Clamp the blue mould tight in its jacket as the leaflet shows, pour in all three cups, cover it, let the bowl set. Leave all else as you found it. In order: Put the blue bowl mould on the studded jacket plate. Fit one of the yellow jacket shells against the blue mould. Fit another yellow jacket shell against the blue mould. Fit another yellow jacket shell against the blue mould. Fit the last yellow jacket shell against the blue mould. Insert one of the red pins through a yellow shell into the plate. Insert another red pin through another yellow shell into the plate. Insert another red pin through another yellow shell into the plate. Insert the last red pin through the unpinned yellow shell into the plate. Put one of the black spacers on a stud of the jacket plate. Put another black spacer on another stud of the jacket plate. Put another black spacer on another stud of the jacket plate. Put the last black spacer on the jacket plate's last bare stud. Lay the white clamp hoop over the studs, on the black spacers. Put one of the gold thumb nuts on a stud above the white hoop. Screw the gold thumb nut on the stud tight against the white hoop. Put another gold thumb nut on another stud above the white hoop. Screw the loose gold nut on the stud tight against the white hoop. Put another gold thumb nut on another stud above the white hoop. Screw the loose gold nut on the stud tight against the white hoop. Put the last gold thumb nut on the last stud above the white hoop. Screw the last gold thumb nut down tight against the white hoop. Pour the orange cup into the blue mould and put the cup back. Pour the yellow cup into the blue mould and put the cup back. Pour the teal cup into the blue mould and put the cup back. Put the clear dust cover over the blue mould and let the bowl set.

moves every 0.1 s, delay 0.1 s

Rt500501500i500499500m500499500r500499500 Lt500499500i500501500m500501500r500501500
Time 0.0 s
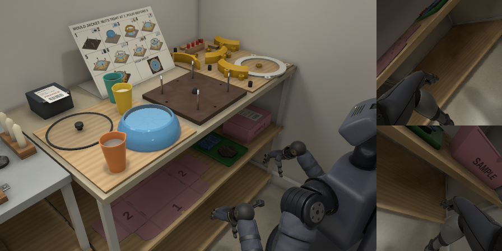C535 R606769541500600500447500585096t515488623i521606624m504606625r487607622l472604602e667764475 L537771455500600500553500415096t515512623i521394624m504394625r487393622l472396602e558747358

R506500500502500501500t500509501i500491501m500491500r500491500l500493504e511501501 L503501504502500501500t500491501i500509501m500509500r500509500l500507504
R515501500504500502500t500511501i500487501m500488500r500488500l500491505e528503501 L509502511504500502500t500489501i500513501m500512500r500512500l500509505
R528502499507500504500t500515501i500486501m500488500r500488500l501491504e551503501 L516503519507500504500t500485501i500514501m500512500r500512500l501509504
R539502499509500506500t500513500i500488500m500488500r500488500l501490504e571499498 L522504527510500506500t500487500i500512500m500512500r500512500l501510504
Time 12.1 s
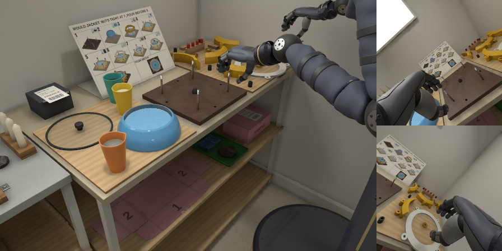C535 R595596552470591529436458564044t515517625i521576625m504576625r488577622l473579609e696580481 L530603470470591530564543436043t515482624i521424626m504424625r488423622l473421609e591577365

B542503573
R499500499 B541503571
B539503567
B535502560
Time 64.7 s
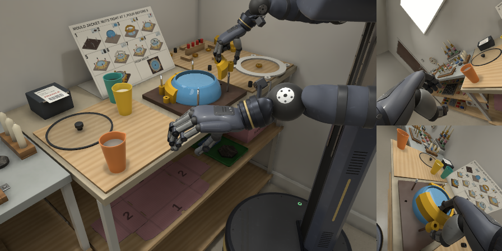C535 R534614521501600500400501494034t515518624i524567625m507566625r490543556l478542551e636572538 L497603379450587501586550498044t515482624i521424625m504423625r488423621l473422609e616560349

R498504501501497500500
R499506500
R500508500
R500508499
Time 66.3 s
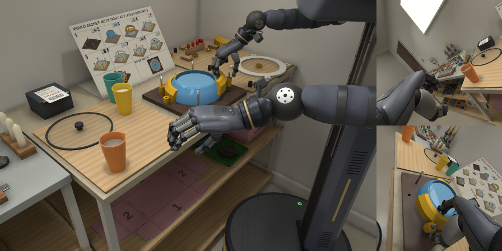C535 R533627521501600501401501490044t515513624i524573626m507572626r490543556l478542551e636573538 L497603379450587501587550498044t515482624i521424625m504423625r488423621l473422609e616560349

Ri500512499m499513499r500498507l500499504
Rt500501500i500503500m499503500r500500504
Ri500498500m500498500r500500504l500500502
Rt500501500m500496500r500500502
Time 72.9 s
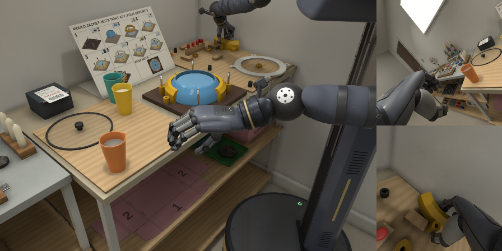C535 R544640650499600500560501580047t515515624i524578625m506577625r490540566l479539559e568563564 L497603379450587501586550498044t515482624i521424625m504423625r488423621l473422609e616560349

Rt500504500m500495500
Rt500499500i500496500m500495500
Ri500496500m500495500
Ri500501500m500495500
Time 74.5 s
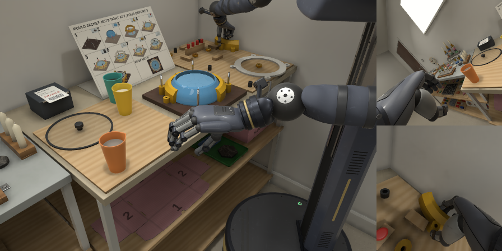C535 R544640650499600500560501580034t515519624i524569625m505566625r490540560l479540553e569563565 L497603379450587501586550498044t515482624i521424625m504423625r488423621l473422609e616560349

Re508497507
Rl500501499e508496507
Rm500488495r499501499l500501499e507495507
Re506495508
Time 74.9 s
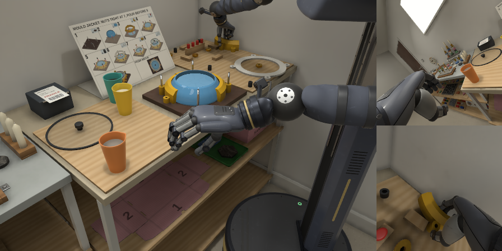C535 R544640650499600500560501580035t514519624i524569625m506567625r490541557l479541552e572561568 L497603379450587501586550498044t515482624i521424625m504423625r488423621l473422609e616560349

Re505494508
Rr500502499e505494507
Re504493507
R499500500e503493507
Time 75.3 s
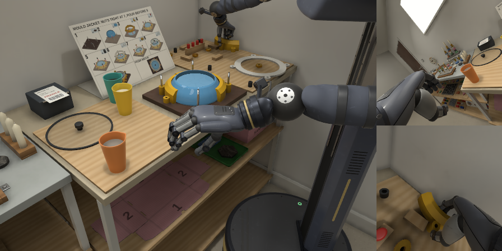C535 R545640650499600500560501580035t514518624i524569625m507567625r490542556l478542551e575559571 L497603379450586501586550498044t515482624i521424625m504423625r488423621l473422609e616560349

Re502493507
Re502493507
Re501492506
Re501492506
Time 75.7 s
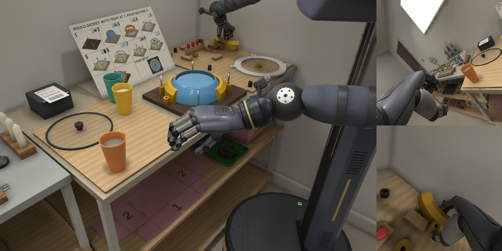C535 R544640650499600500560501580035t514518624i524569625m507567625r490543556l478542551e576556574 L497603379450587501586550498044t515482624i521424625m504423625r488423621l473422609e616560349

Re500492506
Rt503526493e499492505
Re498492505
hold
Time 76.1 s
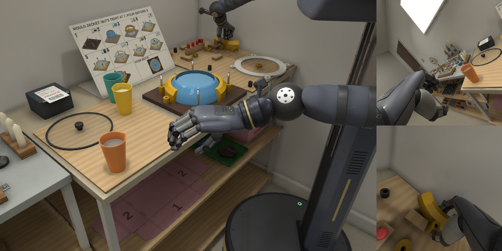C535 R544640650499600500560501580034t515519624i524569625m507567625r490543556l478542551e576552577 L497603379450587501586550498044t515482624i521424625m504423625r488423621l473422609e616560349

R500495500e504491507
R500484499e514484513
R499475493500499499500t503527493i498488497m499487495
R495475477500496500500t503531491i498486496m499486494
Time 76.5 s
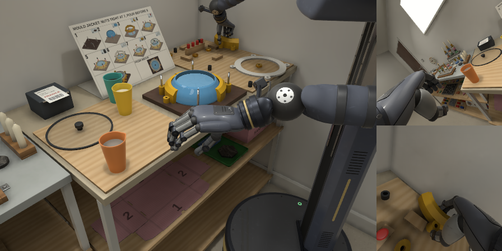C535 R544635650500600500560500580034t515519624i524569625m507567625r490543556l478542551e578548580 L497603379450587501587550498044t515482624i521424625m504423625r488423621l473422609e616560349

R492480462500494500500t504536489i498484496m499483493
R490485452500494500500i499484495
R488488448499493500500m499484493
R487490448499493500500
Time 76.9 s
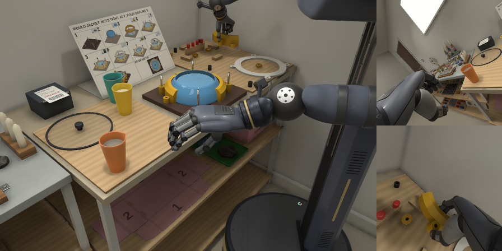C535 R540628633499600500553500585034t516519624i523569625m507566625r490543556l478542551e591539586 L497603379450586501586550498044t515482624i521424625m504423625r488423621l473422609e616560349

R487490449500493500500
R487490448500493500500
R487490448499493500500e498500500
R487490448499493500500e495503499
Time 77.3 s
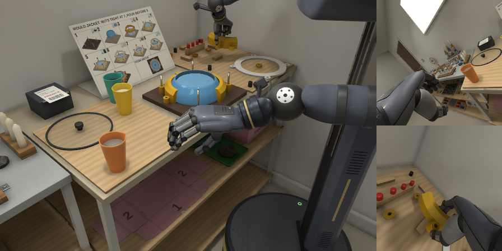C535 R535624610499600500544500590034t515519624i524569625m507566625r490543556l478542551e595536587 L497603379450587501586550498044t515482624i521424625m504423625r488423621l473422609e616560349

R487490449500492500500e494508497
R488491448500492500500e492512495
R488490448499493500500e489514493
R487490449499493500500e487517491
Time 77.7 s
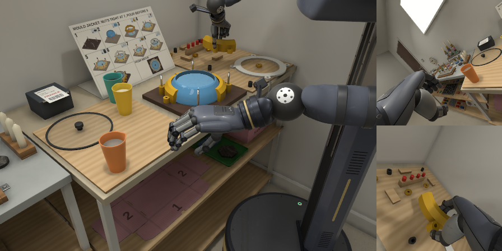C535 R530620590499600500535500594034t515519624i524569625m507566625r490543556l478542551e592539586 L497603379450587501587550498044t515482624i521424625m504423625r488423621l473422609e616560349

R487491449500493500500e484520489
R488491448500493500500e482521487
R488490448500493499500e480522485
R488490448500493500500e478522482
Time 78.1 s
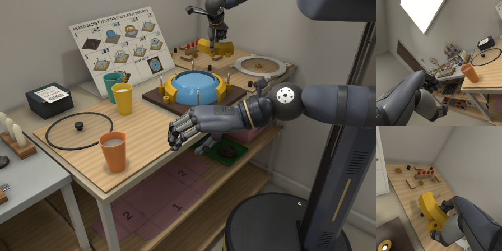C535 R524615565499600500523500597034t515519624i524569625m507566625r490543556l478542551e586548581 L497603379450587501586550498044t515482624i521424625m504423625r488423621l473422609e616560349

R488491448499493500500e472516483
R488491450499493500500e459498490
R488491452500493500500e447482493
R488491452500493500500e442476489
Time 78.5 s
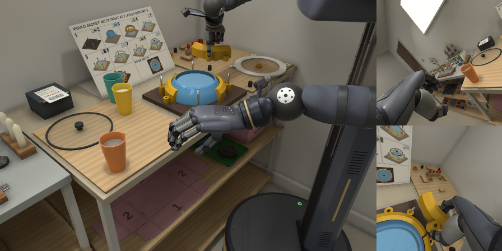C535 R518612543499600500513500599034t515519624i524569625m507566625r490543556l478542551e572553575 L497603379450586501586550498044t515482624i521424625m504423625r488423621l473422609e616560349

R488491450500493499500e442478481
R489490449500493499500e445481474
R489489449499493500500e450484467
R488490448499493500500t503536488e455486463
